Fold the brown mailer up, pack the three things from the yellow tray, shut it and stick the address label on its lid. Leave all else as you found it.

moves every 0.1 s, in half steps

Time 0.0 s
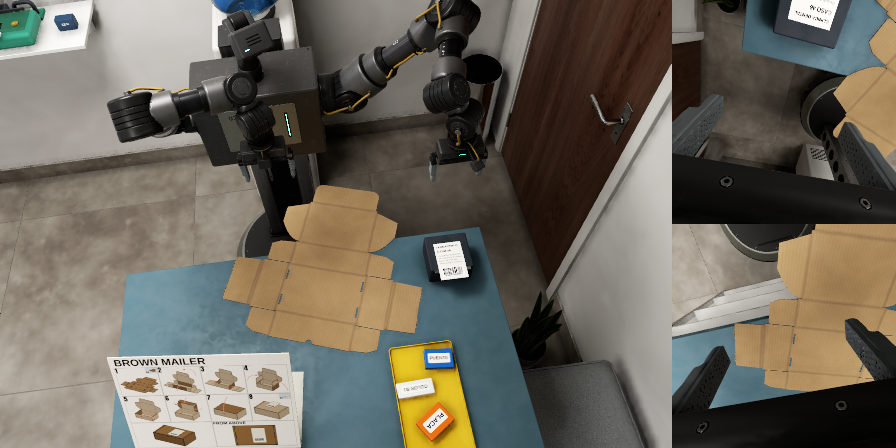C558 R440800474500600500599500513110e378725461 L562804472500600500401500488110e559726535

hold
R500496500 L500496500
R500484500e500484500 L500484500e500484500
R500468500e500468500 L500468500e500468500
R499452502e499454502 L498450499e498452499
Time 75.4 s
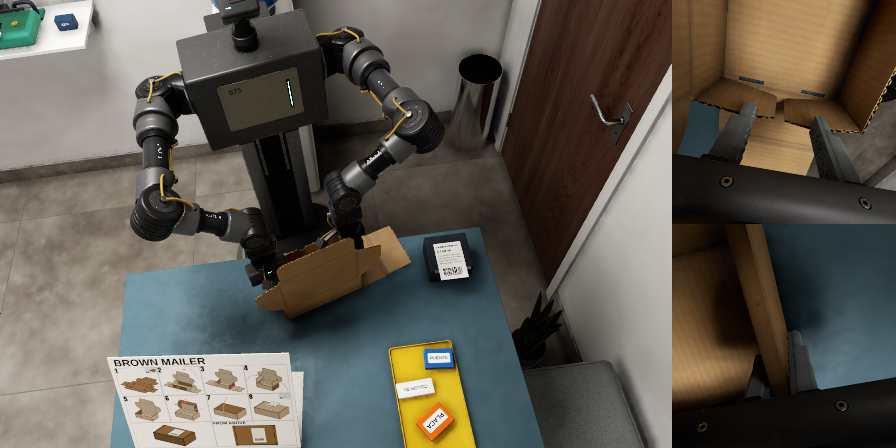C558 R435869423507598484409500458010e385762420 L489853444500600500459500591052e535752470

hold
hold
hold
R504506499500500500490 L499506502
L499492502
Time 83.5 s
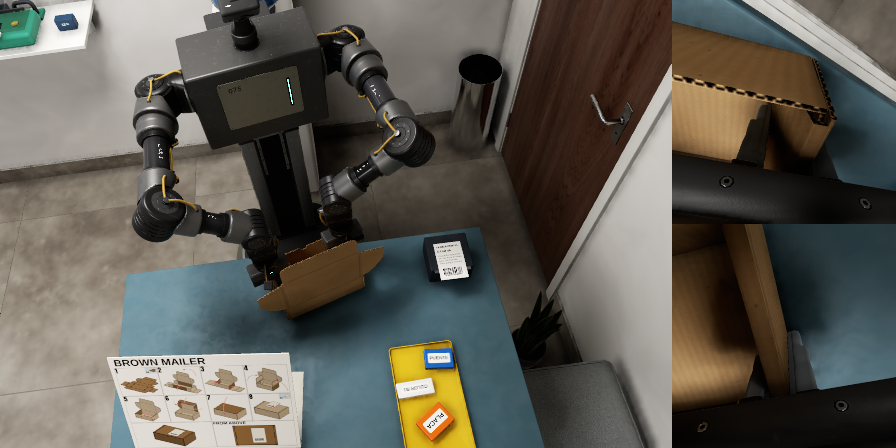C558 R436870423508598484409500458009e386762421 L487867447506599484591501542022e530761466

L508504502
L508504502501500496500
L508504502501500496490
L506504502501500496490
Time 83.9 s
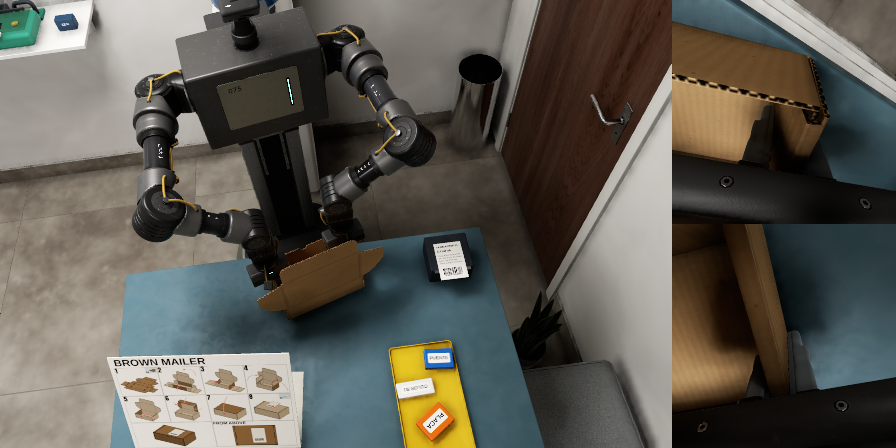C558 R436870423508598484409500458009e386762421 L487867447506599484591501542019e530761466

L504504501501500496492
L502502501501500496492
L499500497503500497494
L497500497503500499495
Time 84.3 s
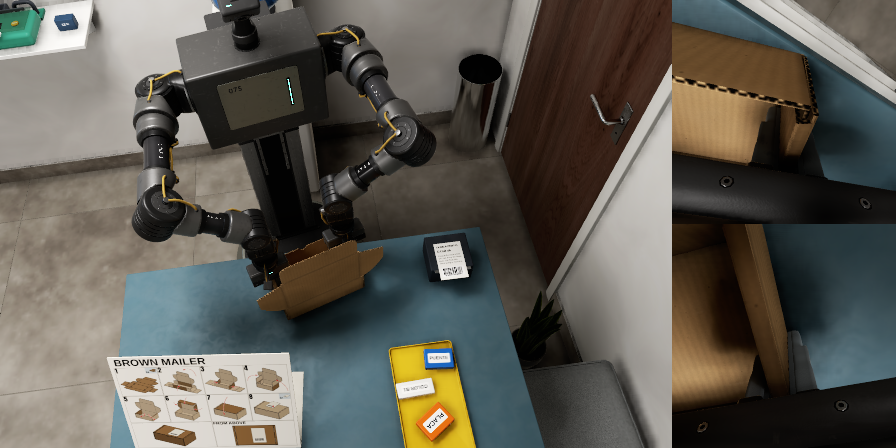C558 R436870423508598484409500458009e385762420 L488867448508598484591500542009e530761466

L499500497500500500495
L498500499
hold
hold
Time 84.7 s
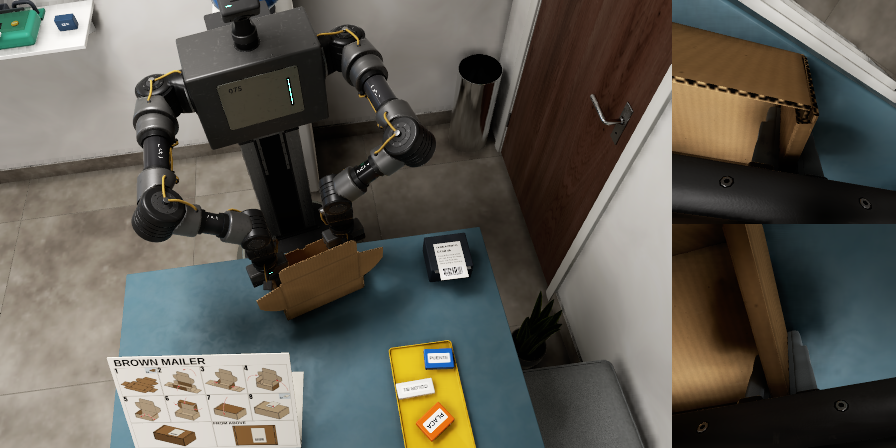C558 R436870423507598484409500458009e385762421 L488867447508598484591500542009e530761466

L498504499501500498508
L500508500
L500510500
L500512500
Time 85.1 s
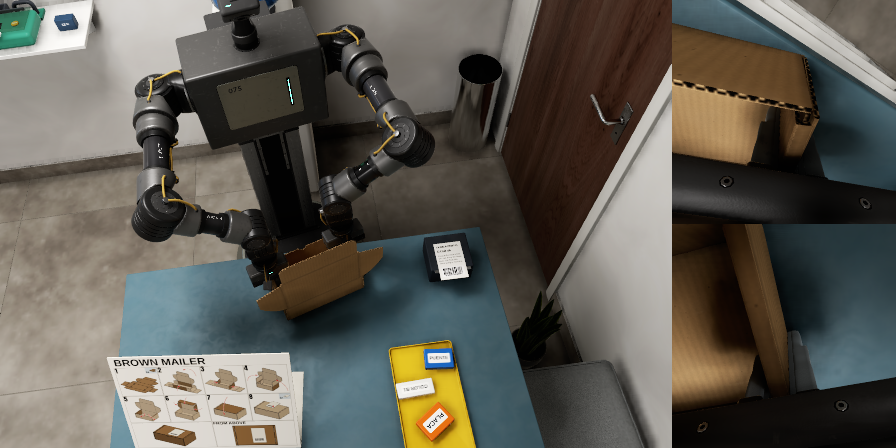C558 R436870423507598484409500458009e385762420 L488868447508598484591499542009e529761466

L500514500
L500516500
hold
hold
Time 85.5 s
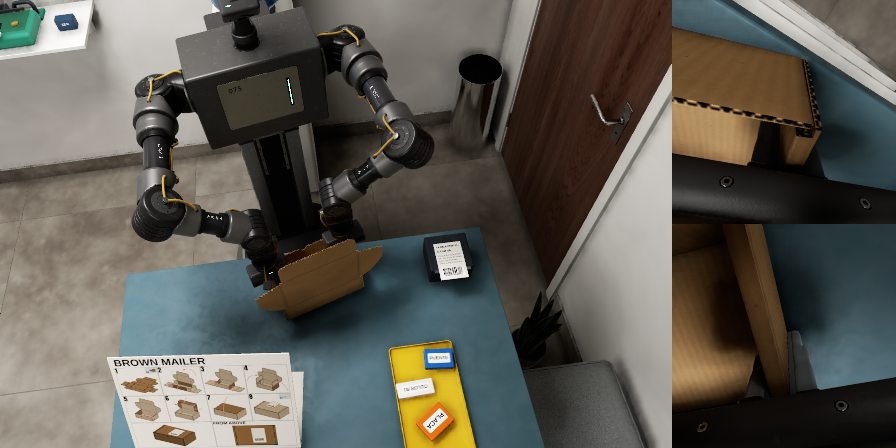C558 R436870423507598484409500458009e385762421 L488869447508598484591499542009e529762466

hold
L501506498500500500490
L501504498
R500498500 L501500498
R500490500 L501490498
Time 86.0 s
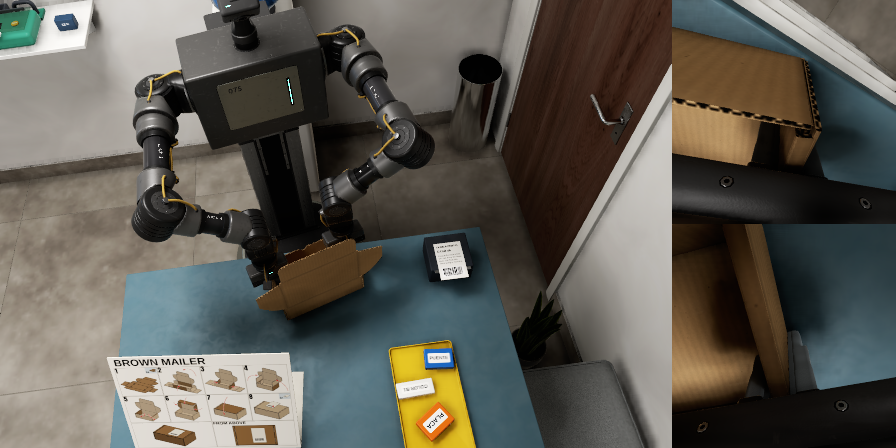C558 R436870423507598484409500458009e385762421 L488869447508598484591499542009e529763466

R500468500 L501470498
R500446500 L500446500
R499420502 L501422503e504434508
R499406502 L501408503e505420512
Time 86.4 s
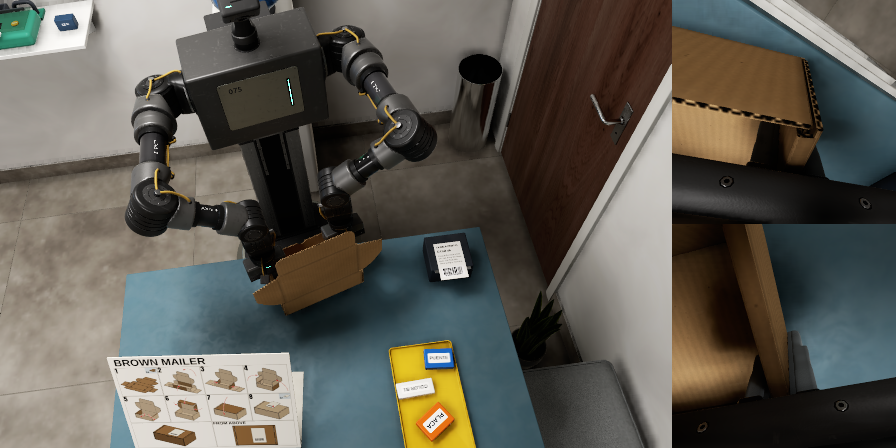C558 R436858423507598484409500458009e384755421 L488858447508598484591499542011e530755467

R499398502 L500398500e503410518
R500400500 L500400500
R500416500 L500416500
R500436500 L501438503
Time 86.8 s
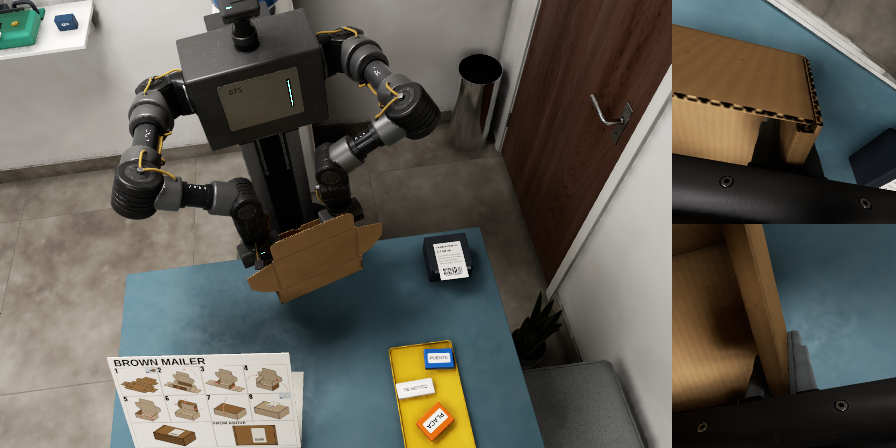C558 R436840423507598484409500458009e380741423 L488840447508598484591500542009e531739471

R500466500 L499468502
hold
hold
hold
